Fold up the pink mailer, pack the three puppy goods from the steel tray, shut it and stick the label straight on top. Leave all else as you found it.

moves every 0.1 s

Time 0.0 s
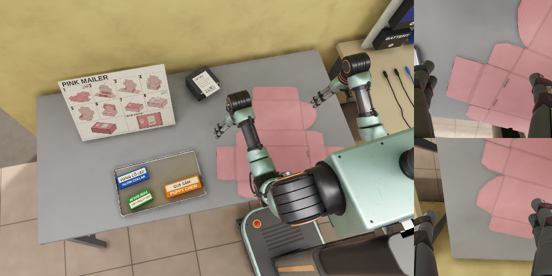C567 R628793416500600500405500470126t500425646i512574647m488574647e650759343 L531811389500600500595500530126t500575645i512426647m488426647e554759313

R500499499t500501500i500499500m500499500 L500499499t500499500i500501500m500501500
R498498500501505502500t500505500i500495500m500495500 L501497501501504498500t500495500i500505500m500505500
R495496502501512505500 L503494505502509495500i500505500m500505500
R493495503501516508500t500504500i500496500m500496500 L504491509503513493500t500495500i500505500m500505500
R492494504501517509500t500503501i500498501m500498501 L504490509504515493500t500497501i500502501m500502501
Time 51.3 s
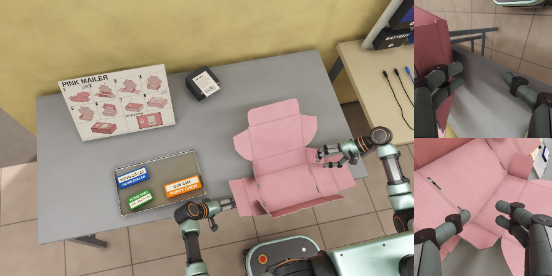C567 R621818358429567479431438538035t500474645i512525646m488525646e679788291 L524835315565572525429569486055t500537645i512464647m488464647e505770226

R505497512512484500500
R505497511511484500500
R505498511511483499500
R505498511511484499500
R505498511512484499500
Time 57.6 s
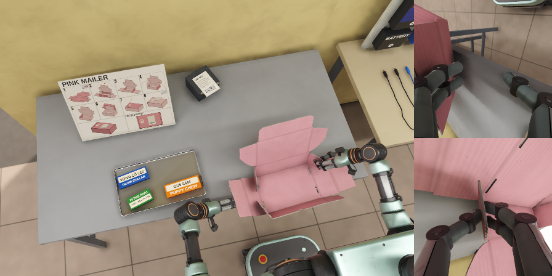C567 R621830360440579513443469424000t500492645i512506646m488507646e673791275 L523835315565572525429569486055t500537645i512464647m488464647e505770226

R503506490518500505500
R503504493512501503500
hold
hold
Rt500524486i500477487m500481490
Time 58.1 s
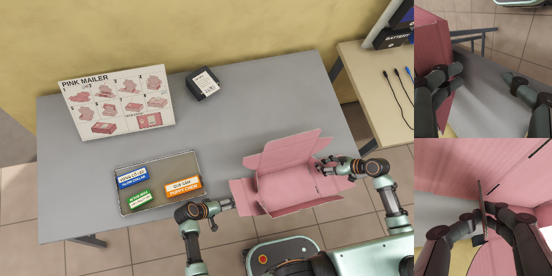C567 R622832358437573527443480420000t500492645i512506646m488507646e676790265 L523835315565572525429569486055t500537645i512464647m488464647e505770226

hold
R500501499501500501500
R501503497504500502500
R502505495507500502500 L505494501t500501500i500499500m500499500
R502507494508500502500 L514482506
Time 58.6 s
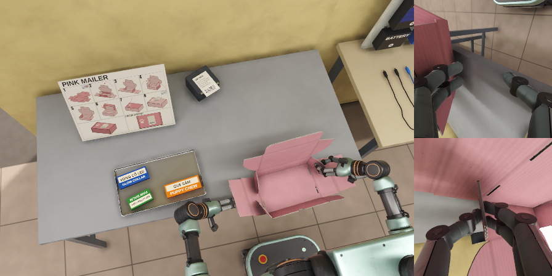C567 R622833357435570530444483419000t500492645i512505646m488507646e677790262 L524834315565572525429569486055t500537645i512464647m488464647e505770226

R502507495508500503500 L522473509t500503500i500498500m500498500
R502508495508500503500 L525471511i500498500
R502507496507501502500 L527473511t500504500i500496500m500495500
L530474512499500502500
L532479511499500503500i500497500m500494499
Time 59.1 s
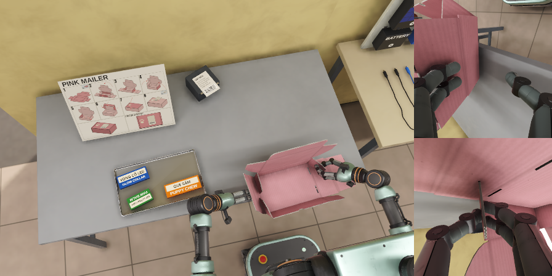C567 R622834356433563540443491418000t500492645i512505646m488507646e679789256 L537821320564573525428568486063t500541645i512461647m488461647e507772227

L535482512499500504500
L536487512499500504500
L536491513499500504500m500497500
L535499513499500504500
L533511513499500503500
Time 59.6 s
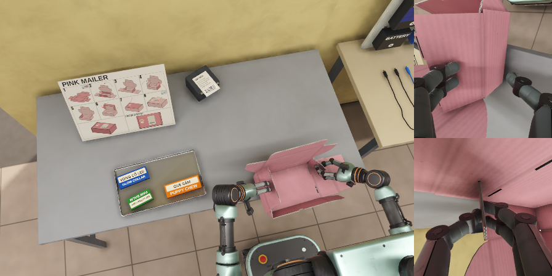C567 R622834356433563540443491418000t500492645i512505646m488507646e679789256 L554816327558578524424563484065t500541645i512461646m488458646e527785235

L528521510501500502500i500498500m500499500
L518528507505500502500m500502500
L509531504508500503500t500499500i500500501m500501500
L502527504509499504500t500495500i500505500m500504500
L500520503507499504500t500491499i500510500m500506500
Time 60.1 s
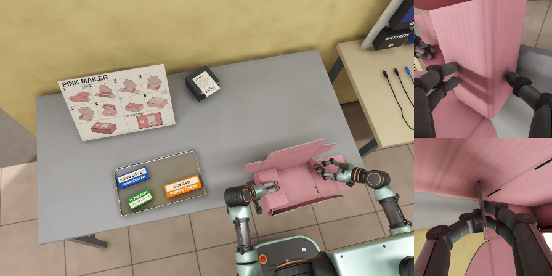C567 R622833356433563540443491418000t500492645i512505646m488507646e679789256 L562827331556576531422562490066t500540645i512456646m488458646e542789235

L500514502t500495499i500511500m500504500
Lt500497500
hold
hold
R502503498t500514493i500486493m500489495 L501506501500500501500t500499500
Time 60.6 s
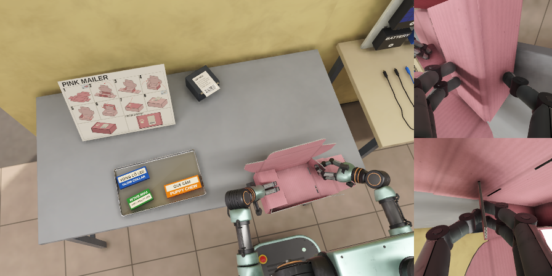C567 R622833356433563540443491418000t500492645i512505646m488507646e679789256 L562829331555576534421561492061t500536645i512455646m488461646e543789234

R502500498t500501500i500498500m500499500
Rt500499500i500501500m500501500
Rt500498500i500503500m500503500
Rt500497499i500503499m500504499
Rt500493500i500508500m500507500
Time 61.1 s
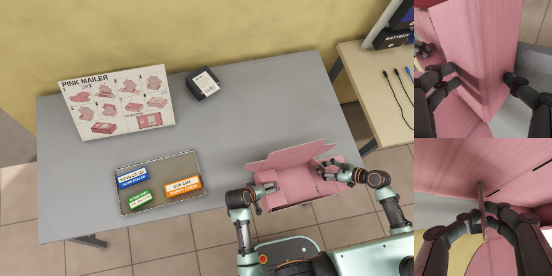C567 R622834355433563539443491418004t500488645i512509646m488510646e679789256 L562829331555576534421561492061t500536644i512455646m488461646e543789234

Rt500484499i500516500m500515500
Rt500486500i500515500
Rt500491500i500511500m500510500
hold
hold
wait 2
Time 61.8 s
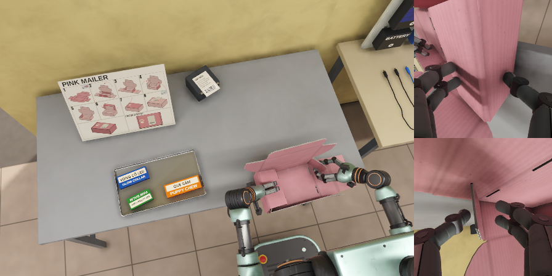C567 R622834355433563539444491418034t500474645i512525646m488525646e679789256 L562829331555576534421561492061t500536644i512455646m488461646e543789234

R503497499t500499500i500501500m500501500
R515486493
R526476486i500501500m500502500
R527474483497501501500t500499500m500501500
R519479485494504502500
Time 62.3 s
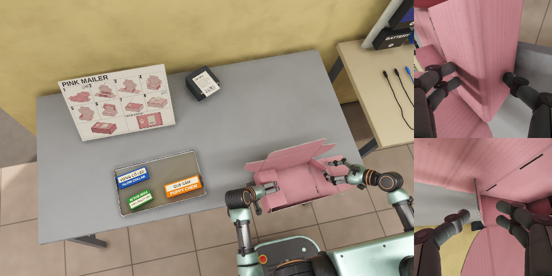C567 R630826351433564539443490418036t500473645i512526646m488526646e692786252 L562829331555576534421561492061t500536644i512456646m488461646e543789234

R509486489489507502500
R502490492486509503500
R500492494484510503500
R500493494484510503500
R500493494483510504500
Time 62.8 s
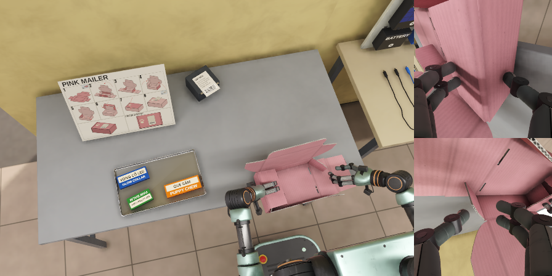C567 R633820346436569533432469433037t500472645i512526646m488526646e696785252 L562829331555576534421561492061t500536644i512456646m488461646e543789234

R500493495483510504500
R500493495484510503500
R499493495484510503500
R499494495484510503500
R499494496483510504500
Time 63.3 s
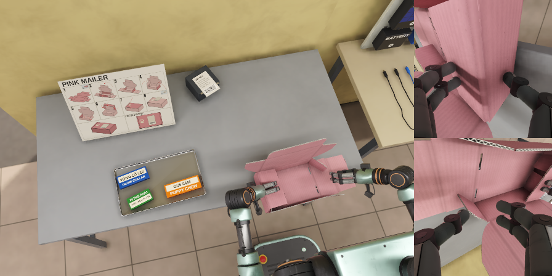C567 R633817343436574523425448460037t500472645i512526646m488526646e696785255 L562829331555576534421561492061t500536644i512456646m488461646e543789234

R499494496483510504500
R499494495483510503500
R499494495484510503500
R499494496484510504500
R499495496484510504500
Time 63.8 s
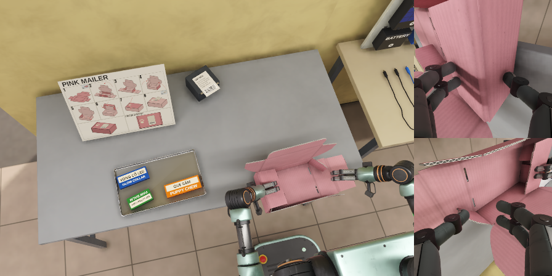C567 R632814340435575513424435492037t500472645i512526646m488526646e698786260 L562829331555576534421561492061t500536644i512456646m488461646e543789234

R498495496484510503500
R498495496483510503500
R498495496483510503500
R499496496484510503500
R498495495484510504500
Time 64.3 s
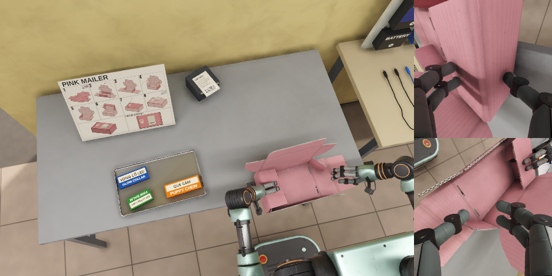C567 R631812337432573503429434525037t500472645i512526646m488526646e699786263 L562829331555576534421561492061t500536644i512456646m488461646e543789234

R498495495484510504500
R498496495484510503500
R498496495483511503500
R498497495485510503500
R499498497490506503500
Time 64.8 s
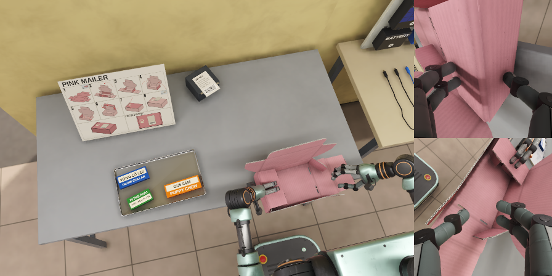C567 R630809335428569496441442556037t500472645i512526646m488526646e701785265 L562829331555576534421561492061t500536644i512456646m488461646e543789234

hold
hold
hold
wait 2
R500500501
hold
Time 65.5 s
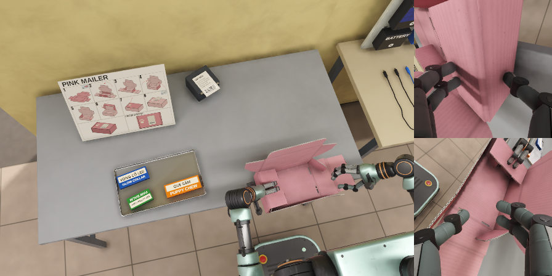C567 R630809335426568495443443559037t500472645i512526646m488526646e701785265 L562829331555576534421561492061t500536644i512456646m488461646e543789234

hold
hold
R499499497493504501500
R498497495487508502500
R497497494484510503500
R497497494484511503500
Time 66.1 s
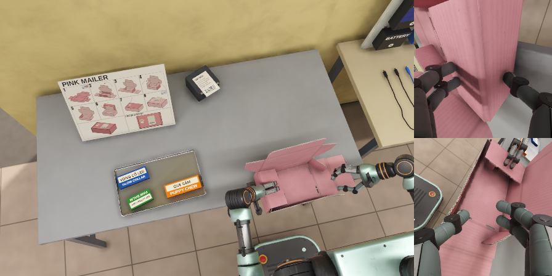C567 R629808333424565492451451572037t500472645i512526646m488526646e702785265 L562829331555576534421561492061t500536644i512456646m488461646e543789234

R498497493483511504500
R498497492484510504500
R498498492483510504500
R496499491484509503500
R492509487488508502500
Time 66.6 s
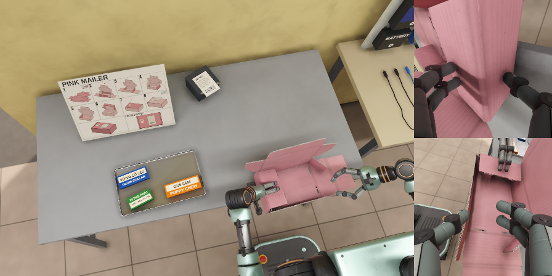C567 R627807329418557488468474591037t500472645i512526646m488526646e704784262 L562829331555576534421561492061t500536644i512456646m488461646e543789234

R487520481493505502500
R481532477
R476538478 Lt500499501
R473533484
R471525491
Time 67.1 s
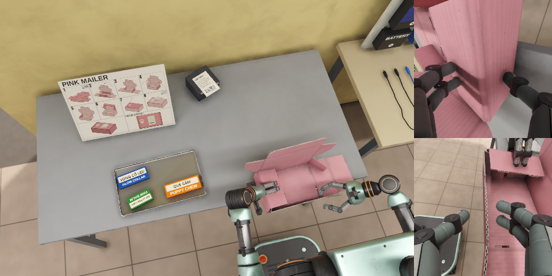C567 R617822319417554488473479594037t500472645i512526646m488526646e685787249 L562829331555576534421561492061t500536645i512456646m488461646e543789234

R471519496
R473516498
R483509499
R494503500
hold
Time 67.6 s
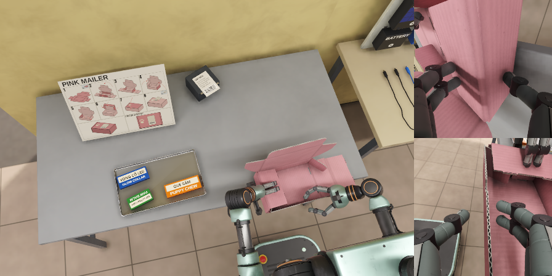C567 R606829317417554488473479594037t500472645i512526646m488526646e670787247 L562829331555576534421561492061t500536645i512455646m488461646e543789234

Rt500504500i500496500m500496500
Rt500505500m500495500
Ri500496500
Rt500505500i500496500m500495500
Rt500505500i500496500m500495500
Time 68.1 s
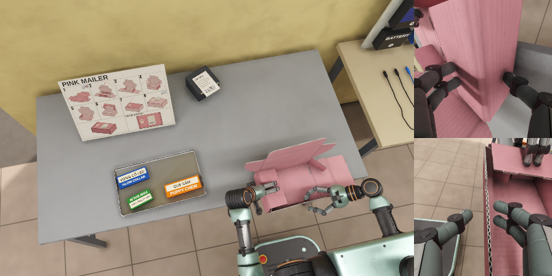C567 R606829317417555488473479594027t500478645i512522646m488521646e670787247 L562829331555576534421561492061t500536645i512456646m488461646e543789234

Rt500505500i500496500
Rt500505500i500496500m500495500
Rt500505500i500496500m500495500
Rt500505500i500496500m500495500
Rt500505500i500496500m500495500
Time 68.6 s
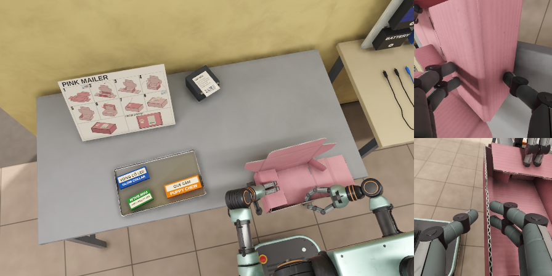C567 R606829317417555488473479594013t500485645i512516646m488514646e670787247 L562829331555576534421561492061t500536645i512456646m488461646e543789234

Rt500505500i500496500m500495500
Rt500505500i500495500m500498500
Rt500505500i500501500m500501500
Rt500505500i500501500
Rt500502499i500497499m500496499
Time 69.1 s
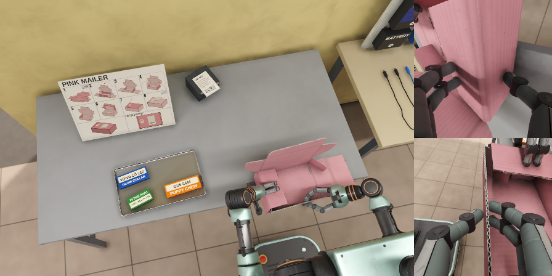C567 R606829317417555488473479594004t500493645i512515647m488513647e670787247 L562829331555576534421561492061t500536645i512456646m488461646e543789234

Rt500508495i500489496m500489496
Rt500516490i500482493m500482493
Rt500521486i500478490m500479490
R501499500498500499500i500480491
R500499503493500498500i500480491m500480490
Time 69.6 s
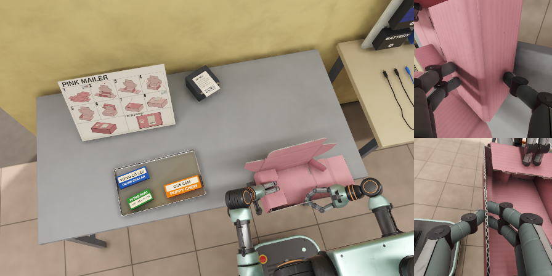C567 R606829318417555487473481594000t500496643i512511646m488509646e669787247 L562829331555576534421561492061t500536645i512456646m488461646e543789234

R499499506488500497500
R499499509485500496500
R498499509485500495500t500521487i500482491
R499499506491500497500 L499498498498500500500t500497500i500509500m500503500
R500499502497500499500 L499493497495500499500t500498500i500506500m500502500
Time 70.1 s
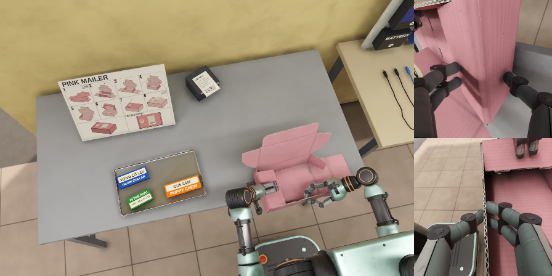C567 R605829321421556476473502596000t500495643i512510646m488509646e668790257 L562829331555577533421560490057t500537645i512462646m488463646e543789234

L499490496494500498500t500499500i500501500m500501500
L499489496495500498500i500498500
L499493496497500499500
L500498498
L500508501504501502500
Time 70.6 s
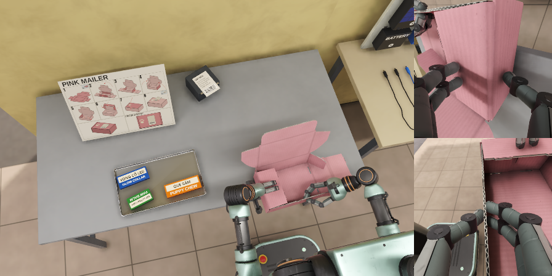C567 R605829321421556476473502596000t500496643i512510646m488509646e668790257 L562826330556578528422561487058t500536645i512459646m488463646e541789236

L500516503509501503500
L500514501507500502500
Li500504500
Li500505500
Li500506500
Lt500499500i500503500
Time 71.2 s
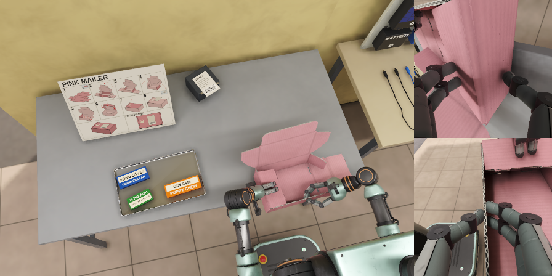C567 R605829321421556476473502596000t500496643i512510646m488509646e667790257 L561829331555576534421561492060t500536645i512457646m488462646e542789233

L501505498497499503500t500494499i500505500m500505500
L501508496494499504500
L501510494492499504500
Rt500516491i500487494m500484493 L501512493492499505500
Rt500506497i500495498m500495498 L501514493491499505500
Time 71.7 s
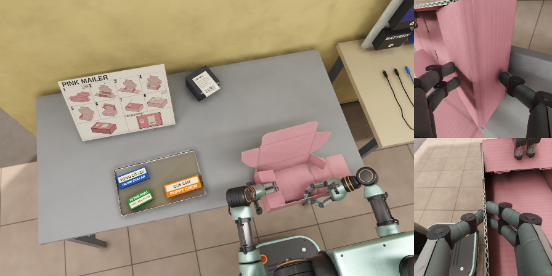C567 R605829321421556476473502596000t500495643i512510646m488509646e667790257 L561831330552580529419557486055t500531645i512456645m488460646e545789236

Rt500499500i500501500m500501500 L502515492490500506500
Rt500498500i500502500m500502500 L501516493490500507500
Rt500497500i500503500m500503500 L501517493489501508500m500509501
Rt500496500i500504500m500504500 L500517493489501508500
R502498501t500494501i500504500 L500518493488500509500
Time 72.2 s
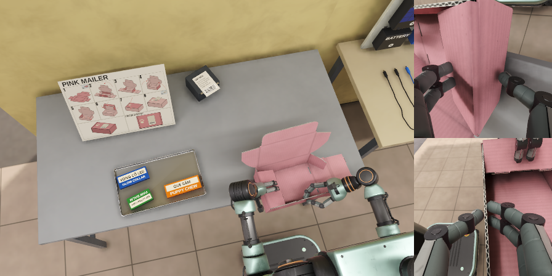C567 R605829321421556476473502596005t500492644i512513646m488513647e667790257 L561831330548586519417551479060t500530644i512453645m488454645e548790241

R512491504t500485501i500512500m500511500 L495519493488500513500
R523483508t500492501i500504500m500503500 L489519492487501517500
R529479510t500487501i500510500m500510500 L485519491488501521500i500512502
R528480511t500494501i500503501m500503500 L482521491489500522500
R522484509500503500500t500488501i500510501m500510500 L479522490490500523500
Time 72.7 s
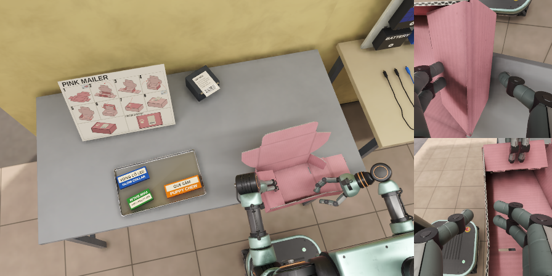C567 R617821324421556476473502596030t500477645i512524646m488523647e681790261 L557831328532594508409533474073t500530644i512439644m488440643e554791248

R513488507502507499500t500496500i500503500m500504500 L476524489490500523500
R508490506502508499500t500491500i500508500m500509500 L473525489491500522500
R508491506502509498500t500497500i500503500m500503500 L471526489491500520500
R508491507502509498500t500492500i500507500m500508500 L475526490491499517500
R493502501499497500500t500495500i500505500 L498502503500500499500t500501500i500533506m500537506
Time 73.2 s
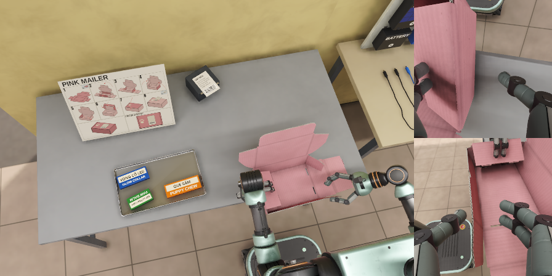C567 R625815326419558490487499599047t500467646i512531647m488531647e694787258 L548830326514599503405514473089t500530644i512423639m488424639e555791250

Lt500505501i500532507m500535507
Rm500502500 Lt500512501i500521504m500522504
Lt500514501i500507502m500507502
R503500499 Lt500511500i500508502m500508502
L499507498t500506500i500510502m500509502
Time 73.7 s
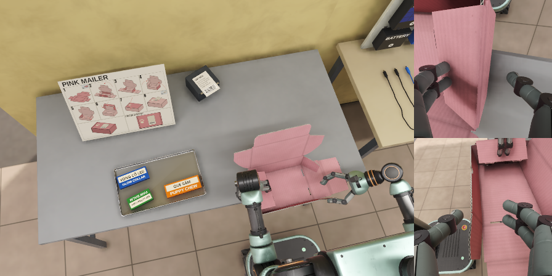C567 R621817326420557484481500598055t500464646i512535647m488535647e690788260 L550828328521598506406522474078t500544646i512448646m488448645e554791249

L498506498i500510501m500510502
Li500511501m500510502
L497506498i500511501m500511502
L498505498i500512501m500511502
L498504498i500512501m500512501
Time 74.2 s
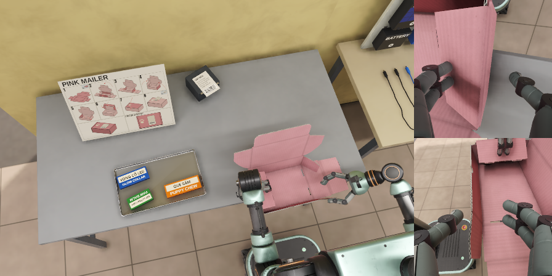C567 R621817326420557484481500598055t500464646i512535647m488535647e690788259 L551828328520598506406521474077t500546646i512451646m488451647e555791250

R499500500 Li500512501m500512501
L497504497
L497503497i500509500
L498503498m500509500
R500500500502499500500t500502500i500499500m500499500
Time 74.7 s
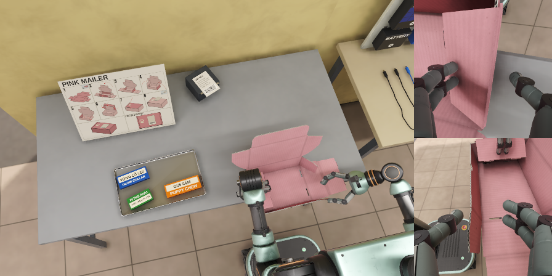C567 R621817326420557484481500598055t500464646i512535647m488535647e690788259 L551827328519598505405520474071t500546646i512458647m488457647e556791250

R501500502507495499500t500501500 Li500505500m500506500
R502500503513491499500 L498503498i500504500m500504500
R501499504516489499500m500499500 Li500503500
R501499504516489498500t500501500i500499500 Li500502500m500503500
R501499505516488498500m500499500 Li500502500m500503500
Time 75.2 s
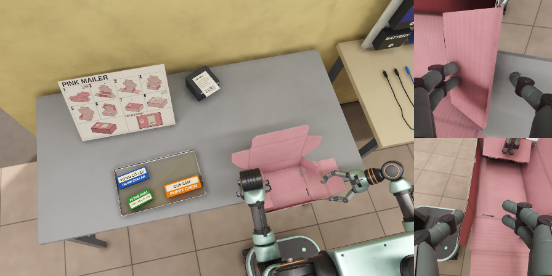C567 R622817328423562485466480592053t500465646i512534647m488535647e689788261 L551827328518598505405519474071t500546646i512458647m488458647e557791250

R502500505516488499500 Li500501500m500502500
R501500505516489499500t500505499i500496499m500496499 Li500501500m500502500
R501500505516489498500t500501500i500499500m500499500 Li500501500m500502500
R501500505515489498500t500504500i500497500m500497500 Li500501500m500501500
R501500505516489498500t500501500i500499500m500499500 Li500499500
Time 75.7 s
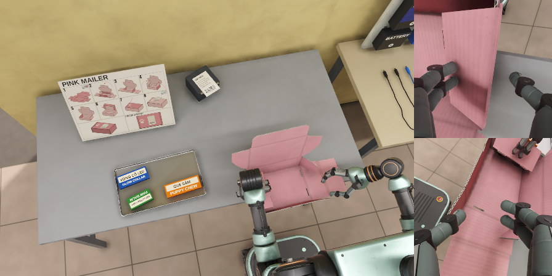C567 R623818331428568488448458574048t500468645i512532646m488532647e687789263 L551828328518598505405519474072t500546646i512457647m488456647e557791250

R501500505516488499500t500499500 Lm500501500
R500499505516488499500t500499500 Lm500501500
R500500506516489499500 Lm500501500
R500500506516489498500t500501500 Li500499500
R500500506516488498500t500504500i500497500m500497500 Lm500501500
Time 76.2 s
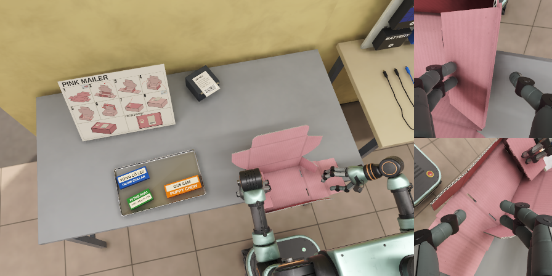C567 R624818335431573494434441546047t500468645i512531646m488531646e685789263 L550828328518598505405519474073t500546646i512456646m488456646e557791250

R500500506516488498500t500501500i500500501m500500501
R500500506516489499500t500504500i500497500m500497500 Lm500501501
R499500506516489499500t500501500i500499500m500499500 Lm500501501
R499501506516489499500t500499500i500499500
R499500506516489498500t500499500 Lm500501501
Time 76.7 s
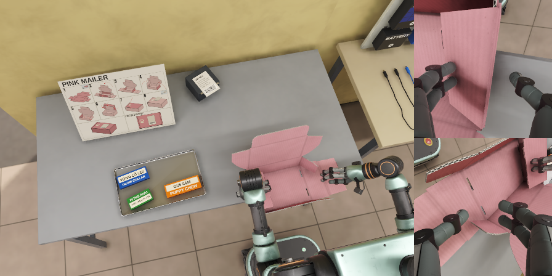C567 R624818339434575501426434513041t500471645i512529647m488529647e682790263 L550828328518598505405519474074t500546646i512455646m488455646e557791250

R500500506516489498500 Li500499501
R500500506516488499500t500501500i500499500m500499500
R499501507516488499500
R499501507516489498500
R499501507516489498500t500504499i500496499m500497499
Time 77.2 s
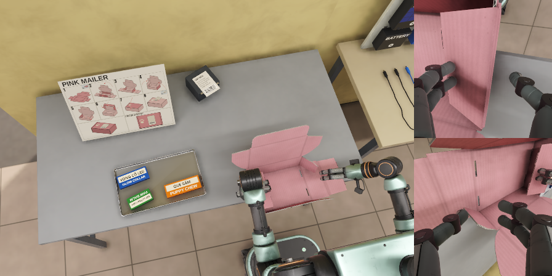C567 R623819343435575509425438478041t500471645i512529647m488529647e681790262 L550828328518598505405519474075t500546646i512454647m488455647e557791250

R499501507516489499500t500501500i500499500m500499500
R499501507516488499500t500504499i500497499m500497499 Li500501500
R499500507516488499500t500499500i500500501m500501500
R499500507516489499500t500503500i500497500m500498500
R499501507516489498500t500499501i500500501m500501501
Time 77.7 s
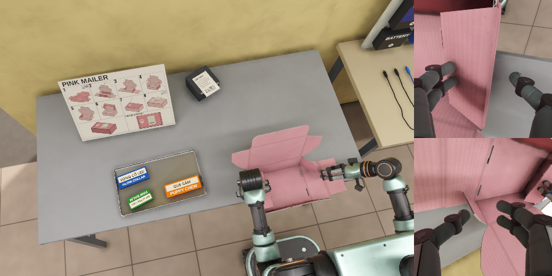C567 R623819347434573517432451446036t500473645i512526647m488527646e681790261 L550828328518598505405519474074t500546646i512454647m488455647e557791250

R498502507516489498500t500503500i500498499m500498500
R498501508516489499500t500499500i500499500m500501500
R498501508516488499500i500500499m500498500 Lm500502500
R497503508515489499500i500501500m500499500 Li500501500
R490509508511493499500
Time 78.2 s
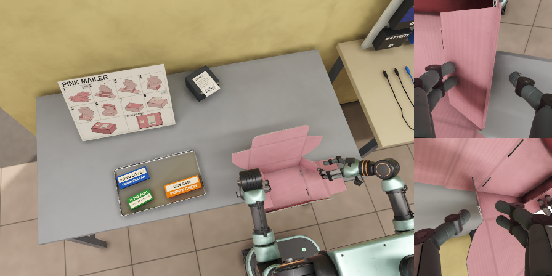C567 R622821352432569523445471422035t500473645i512525646m488526646e681790262 L550828328518598505405519474074t500546646i512454647m488455647e557791250

R483516508505497500500 Li500501499
R475523509502499500500 Lm500501500
R474525508
R482516504 Li500501500
R494505501
